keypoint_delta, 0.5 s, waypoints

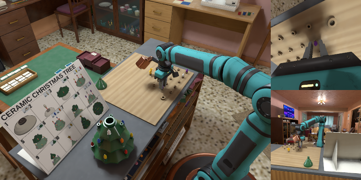R 149 775 887, 0 100 0, -66 0 -75, 22. Camera 812, 0 67 74, 100 1 0

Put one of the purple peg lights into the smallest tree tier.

R500502500491501490508501509
